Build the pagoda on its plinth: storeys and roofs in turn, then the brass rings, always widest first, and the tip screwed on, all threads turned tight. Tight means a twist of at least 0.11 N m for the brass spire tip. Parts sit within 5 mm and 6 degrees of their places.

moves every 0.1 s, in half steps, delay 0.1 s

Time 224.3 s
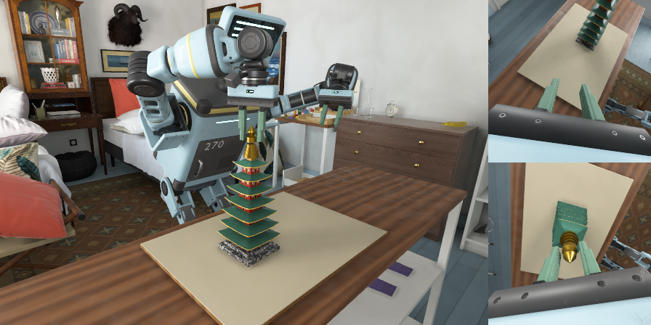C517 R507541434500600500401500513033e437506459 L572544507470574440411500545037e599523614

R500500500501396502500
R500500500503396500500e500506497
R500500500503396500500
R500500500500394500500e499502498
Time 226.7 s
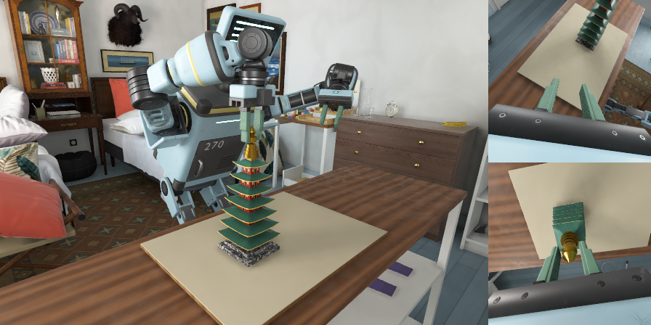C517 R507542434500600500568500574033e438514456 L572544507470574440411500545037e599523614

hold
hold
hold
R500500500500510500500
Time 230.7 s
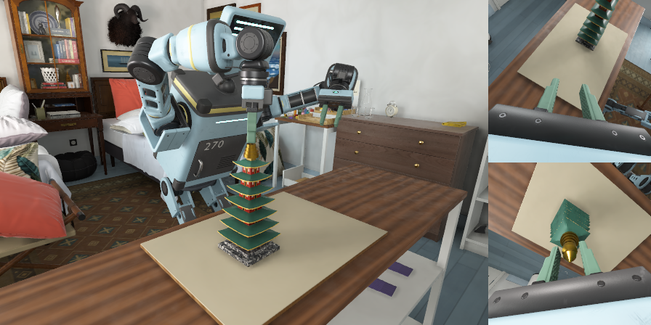C517 R507542434500600500503500600033e437497466 L572544507470574440411500545037e599523614

R501502502500480500500e497514490
R501502502500438500500e494536474
R499502498500408500500
R497500497500398500500
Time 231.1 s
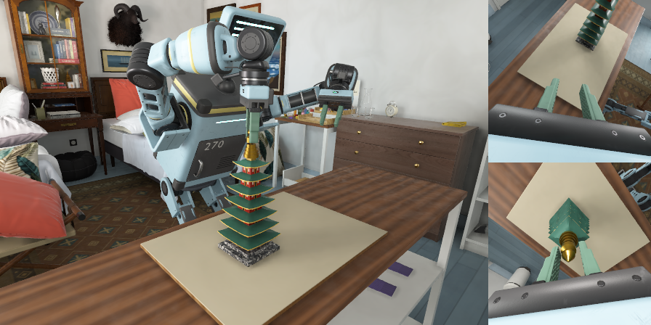C517 R507542434500600500464500593033e437502462 L572544507470574440411500545037e599523614

R500500500501396502500
R500500500501394502500
R500500500502394499500
R500500500503396500500
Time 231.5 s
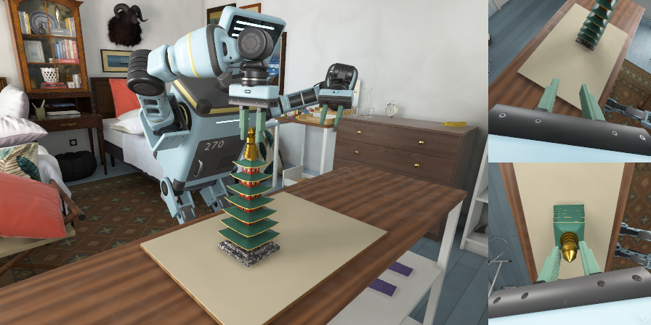C517 R507542434500600500408500540033e436506460 L572544507470574440411500545037e599523614

R500500500501396502500
R500500500500396500500
R500500500502396499500e497506497
R500502500501396502500
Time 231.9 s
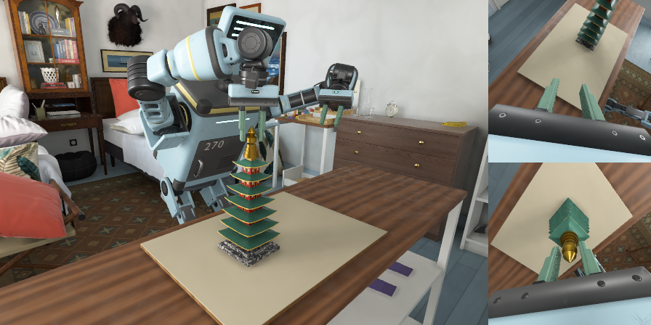C517 R507542434500600500407500464033e437508458 L572544507470574440411500545037e599523614

R500500500500394500500e503502497
R500500500502394499500
R500500500502396499500
R500502500501396502500
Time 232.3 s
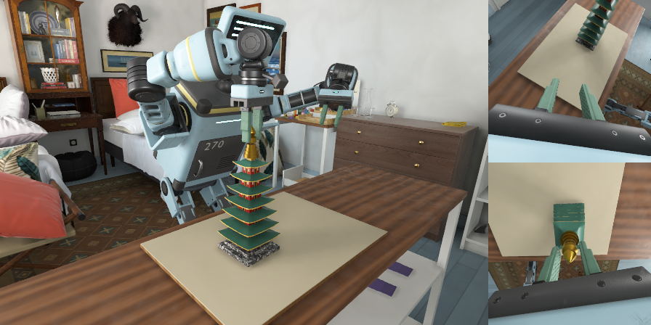C517 R507542434500600500460500408033e437510457 L572544507470574440411500545037e599523614

R500500500501396502500
R500500500500396500500
R499500498502394499500e500504497
R500500500503394500500
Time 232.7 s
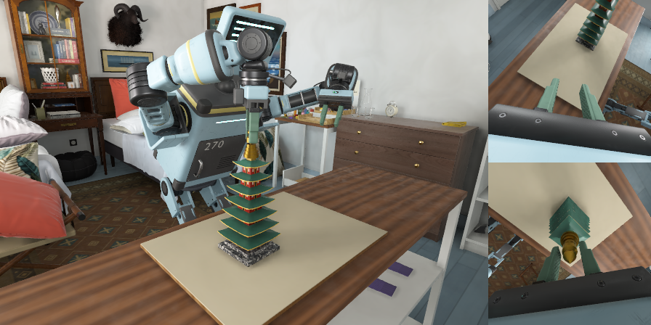C517 R507542434500600500545500411033e437512456 L572544507470574440411500545037e599523614

R500500500500396500500
R500500500500396500500
R500500500501396502500
R500500500501396502500
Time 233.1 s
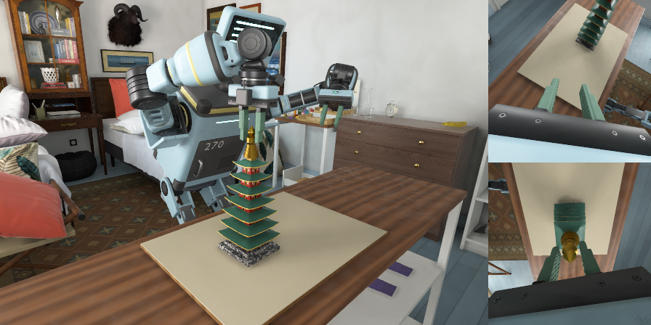C517 R507542434500600500591500460033e438514455 L572544507470574440411500545037e599523614

R500500500501394502500
R500500500503394500500e500502500
R500500500502396499500e495488504
R500500500500396500500
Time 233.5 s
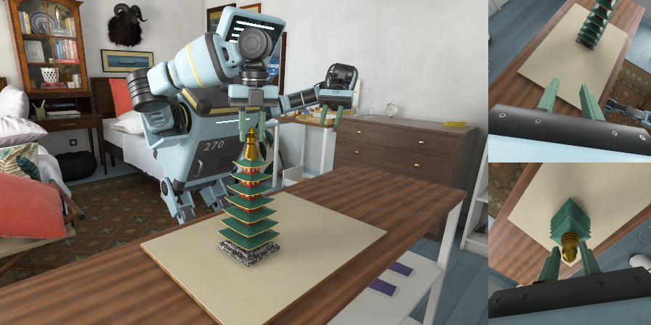C517 R507542434500600500593500536033e438515455 L572544507470574440411500545037e599523614

R500500500500414500500
R500502500501456502500
hold
hold
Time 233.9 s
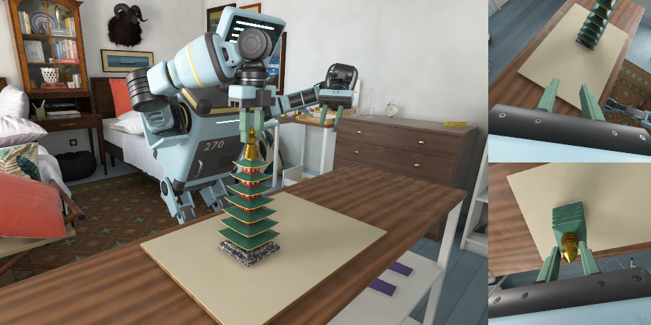C517 R507542434500600500572500569033e438515455 L572544507470574440411500545037e599523614

R500498500500500500467
hold
hold
hold
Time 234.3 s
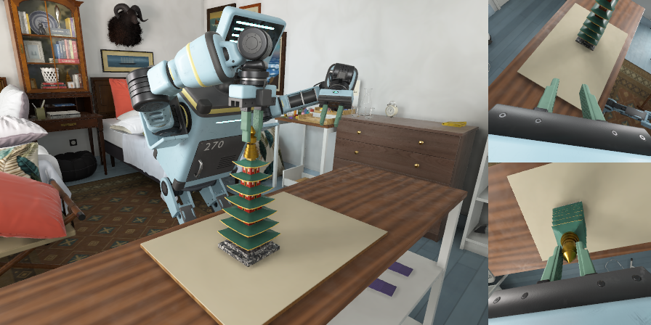C517 R507542434500600500572500569024e438515455 L572544507470574440411500545037e599523614

R500502500499508498500
R500502500499522498500
R500502500500546500500e497492503
R500502500500578500500
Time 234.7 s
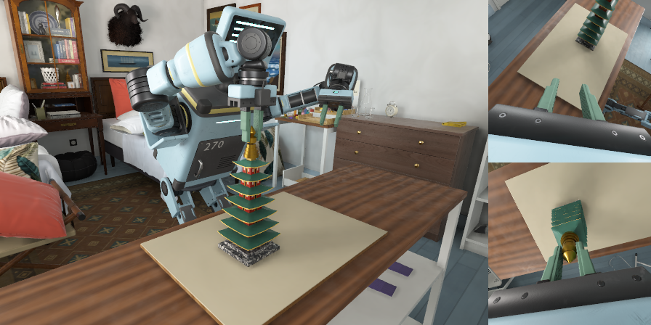C517 R507542434500600500583500555024e438514455 L572544507470574440411500545037e599523614

R500502500500602500500
R500502500500610500500
R500502500500610500500e497488505
R500502500497610500500
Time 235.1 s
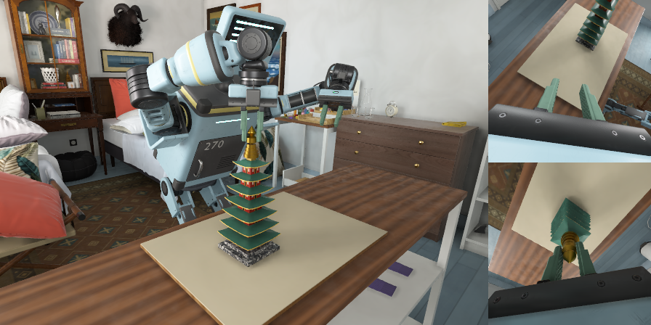C517 R507542434500600501598500480024e437513456 L572544507470574440411500545037e599523614

R500502500497610500500
R500502500500610500500
R500502500500610500500e498486507
R500502500497610500500
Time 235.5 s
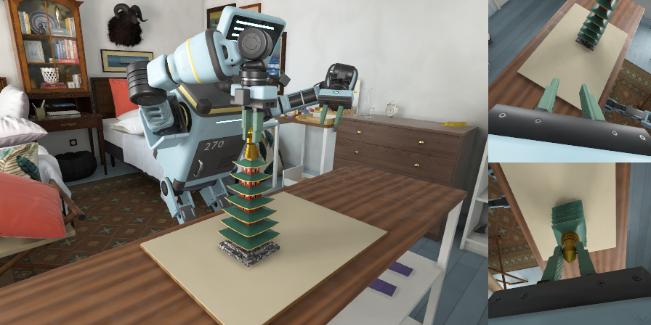C517 R507542434500600500552500414024e437510457 L572544507470574440411500545037e599523614

R500502500497610500500
R500502500497610500500
R500502500499610498500e498486507
R500502500497610500500
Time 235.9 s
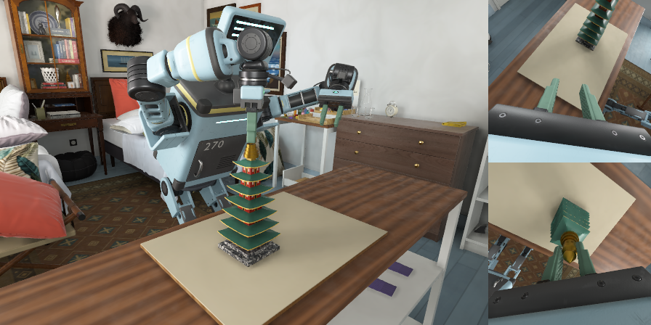C517 R507542434500600500472500404024e437508459 L572544507470574440411500545037e599523614

R500502500498610501500
R500502500498610501500
R500502500498610501500e498484510
R500502500498610501500
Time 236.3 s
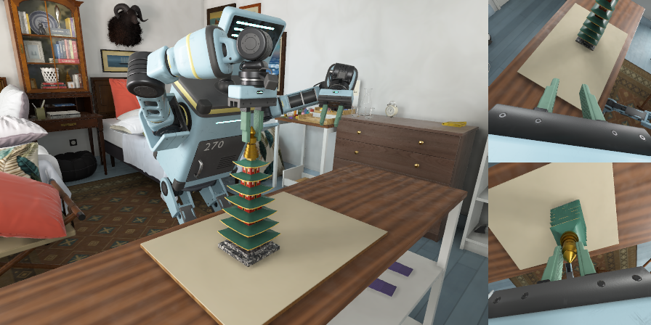C517 R507542434500600500411500455024e437505460 L572544507470574440411500545037e599523614

R500500500498610501500
R500500500498610501500e500482513
R500500500498610501500
R500500500498608501500
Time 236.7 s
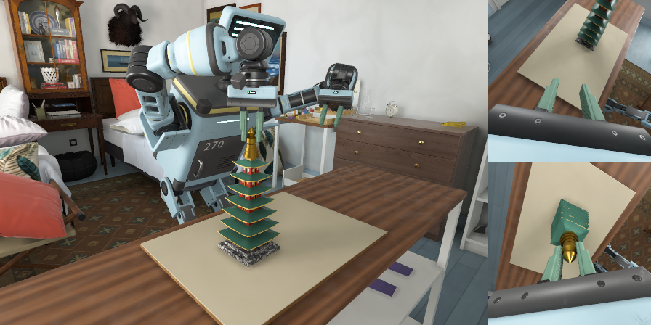C517 R507542434500600500406500535024e437501462 L572544507470574440411500545037e599523614

R500500500498608501500
R500500500497608500500e501494504
R500500500497606500500
R501500502499606498500
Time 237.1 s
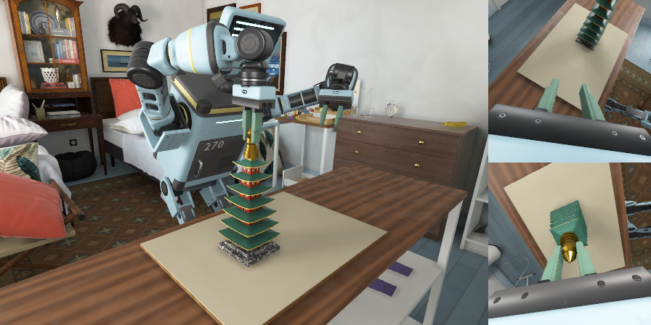C517 R507542434500600500460500592024e437500464 L572544507470574440411500545037e599523614

R501500502499592498500
R500500500500552500500
hold
hold
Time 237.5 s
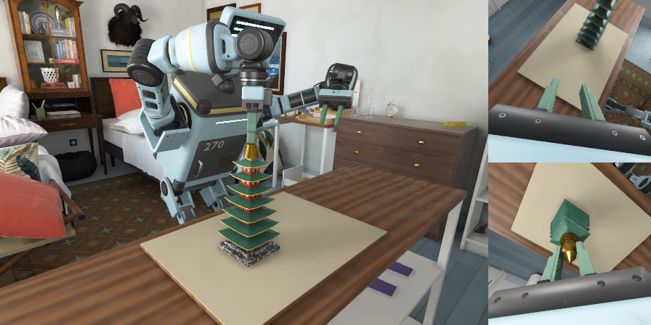C517 R507542434500600500502500600024e437498465 L572544507470574440411500545037e599523614

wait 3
R500502500
hold
hold
R500502500500500500510
R500502500500500500509
hold
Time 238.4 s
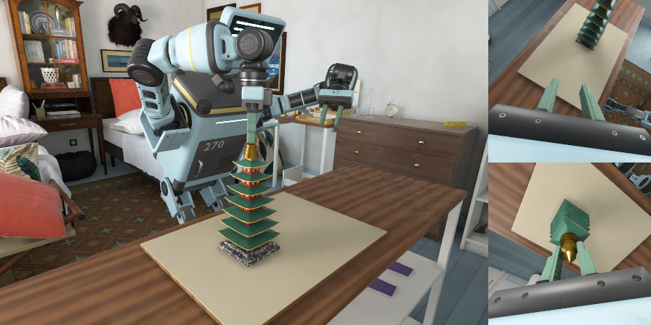C517 R507542434500600500502500600033e437498465 L572544507470574440411500545037e599523614

hold
R500500500500484500500e499508493
R500500500500444500500e496530477
R500500500500410500500
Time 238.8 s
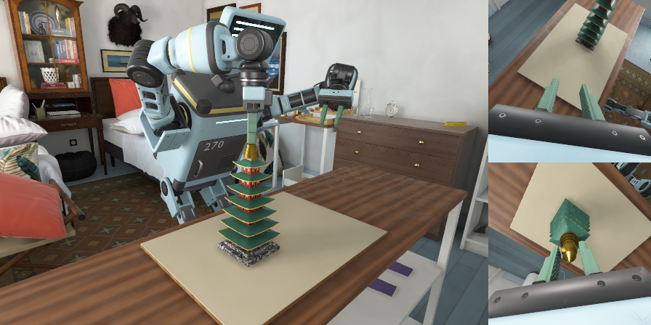C517 R507542434500600500483500599033e437501463 L572544507470574440411500545037e599523614

R499502498500398500500
R500500500500396500500
R500500500501396502500
R500500500501394502500
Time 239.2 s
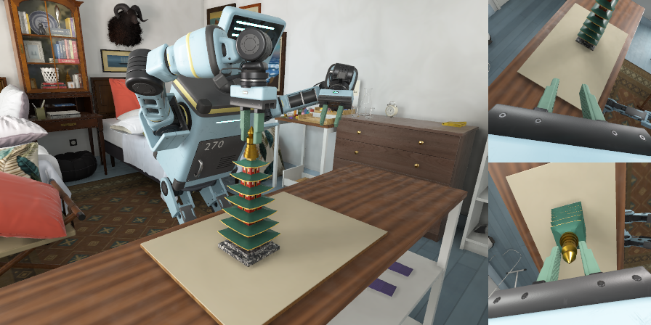C517 R507542434500600500419500559033e436505460 L572544507470574440411500545037e599523614

R500500500503394500500
R500500500502396499500
R500500500500396500500
R501500502500396500500e502502499
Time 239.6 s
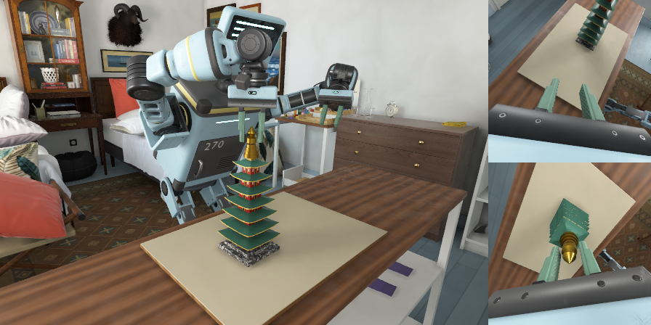C517 R507542434500600500401500484033e436509458 L572544507470574440411500545037e599523614

R502500499501396502500
R500500500501394502500
R500502500502394499500
R500500500502396499500
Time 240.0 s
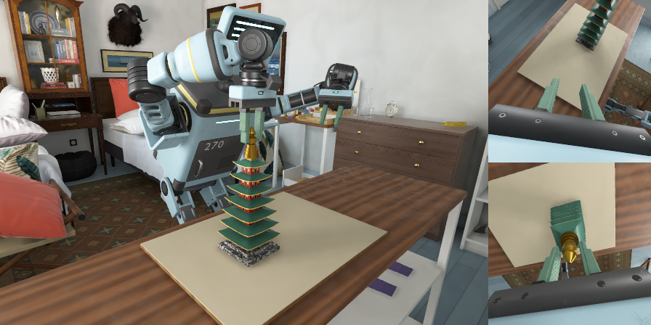C517 R507542434500600500442500419033e437510457 L572544507470574440411500545037e599523614

R499500498500396500500e500506497
R500500500501396502500
R500500500501396502500
R500500500502394499500
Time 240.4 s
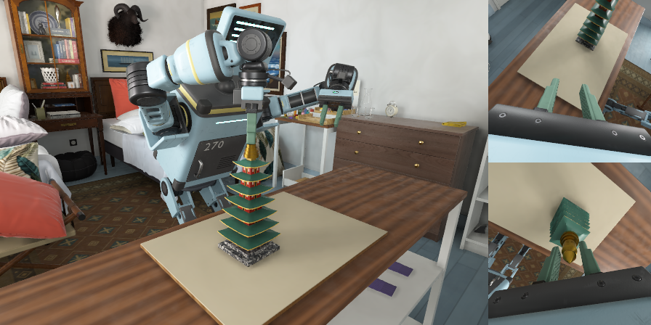C517 R507542434500600500525500403033e437512456 L572544507470574440411500545037e599523614

R500500500502394499500
R500500500501396502500
R500500500501396502500e500502500
R500500500500396500500
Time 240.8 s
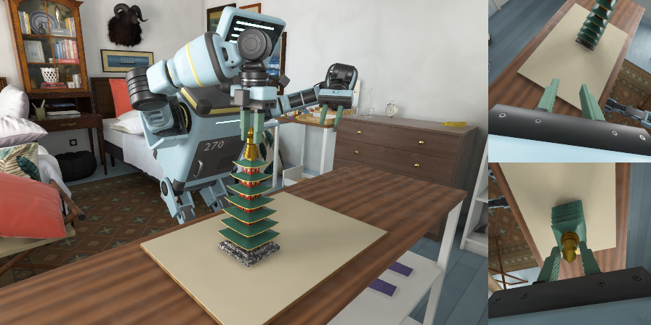C517 R507542434500600500581500441033e438514456 L572544507470574440411500545037e599523614

R500500500500396500500
R500502500501396502500
R500500500503394500500e500494503
R500500500503394500500
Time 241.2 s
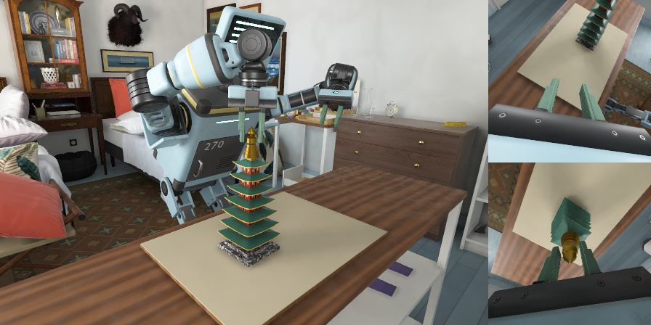C517 R507543434500600500599500516033e438515455 L572544507470574440411500545037e599523614

R500498500500396500500
R500500500500412500500
R500500500500452500500
R500500500500486500500
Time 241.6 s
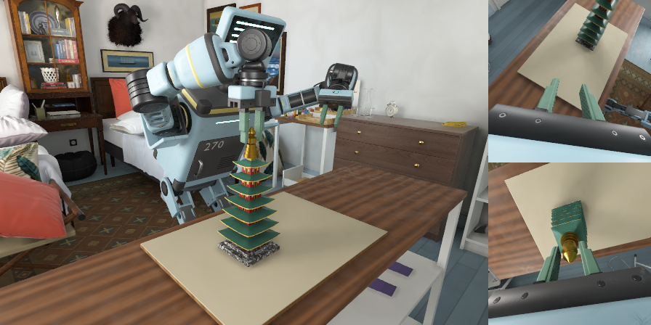C517 R507542434500600500573500569033e438516455 L572544507470574440411500545037e599523614

hold
R500500500500500500467
hold
hold
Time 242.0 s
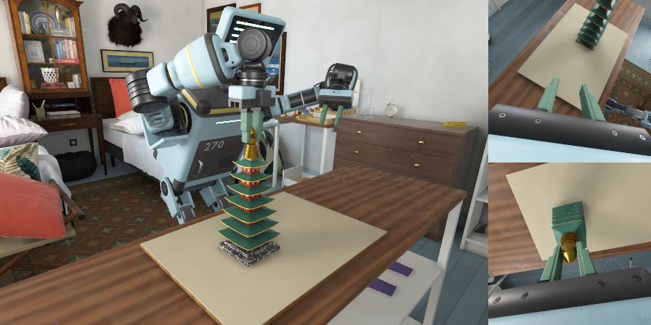C517 R507542434500600500572500569024e438516455 L572544507470574440411500545037e599523614

hold
R500502500500506500500
R500502500500520500500e498494501
R500502500500544500500
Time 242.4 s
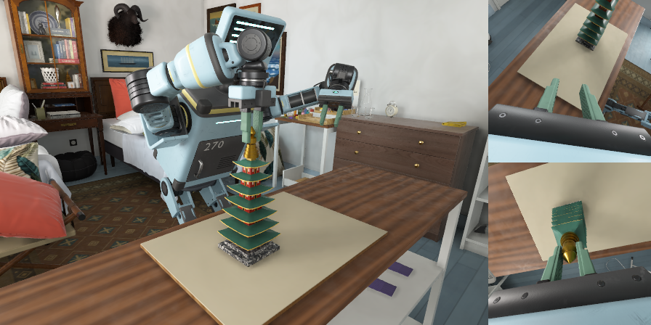C517 R507542434500600500576500565024e438516455 L572544507470574440411500545037e599523614

R500502500500574500500
R500502500500596500500
R500502500498604501500e497488505
R500502500498606501500
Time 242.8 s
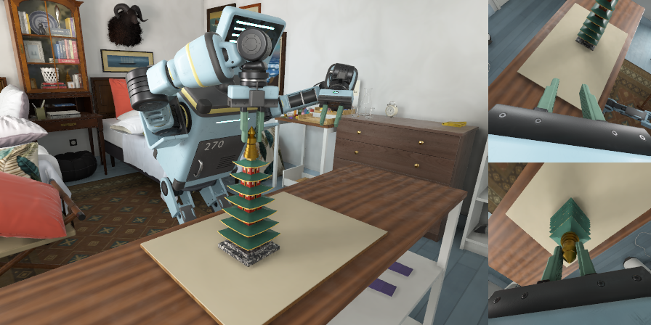C517 R507542434500600500600500505024e438514456 L572544507470574440411500545037e599523614

R500502500497606500500
R499502498499606498500
R500502500500606500500e497488505
R500502500500606500500
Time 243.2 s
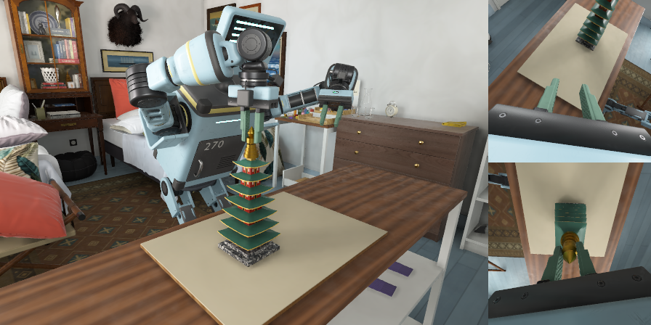C517 R507542434500600500574500432024e437512456 L572544507470574440411500545037e599523614

R500502500497606500500
R500502500498606501500
R500502500498606501500e496488508
R500502500497606500500
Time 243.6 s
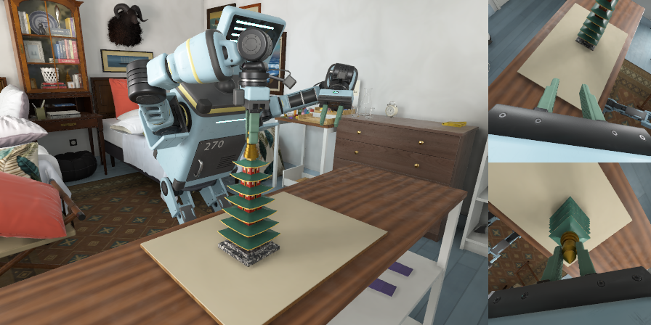C517 R507542434500600500503500400024e437510458 L572544507470574440411500545037e599523614

R500502500497606500500
R500502500497606500500e498486507
R500502500498606501500
R500500500498606501500
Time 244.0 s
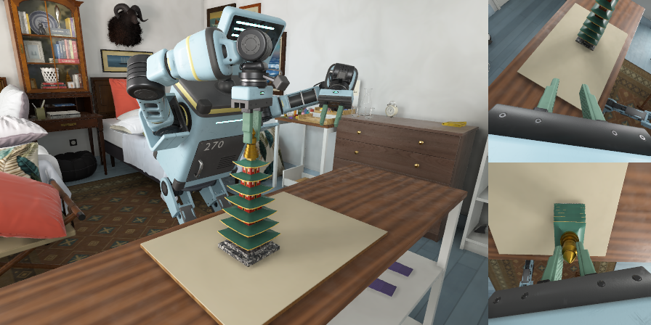C517 R507542434500600500431500428024e437507459 L572544507470574440411500545037e599523614

R500500500498606501500
R500500500497596500500e498482510
R500500500498574501500
R500500500498554501500
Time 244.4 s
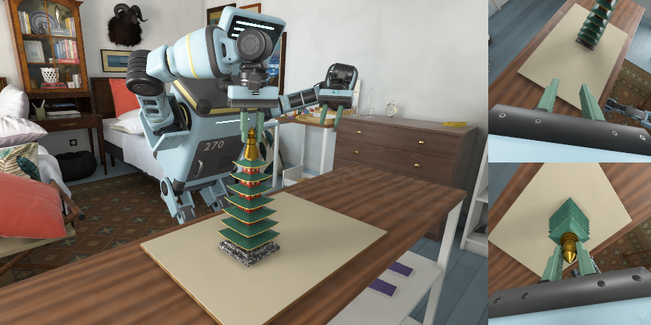C517 R507542434500600500401500487024e436504461 L572544507470574440411500545037e599523614

R500500500500548500500
R500500500500540500500
R500500500500524500500
hold
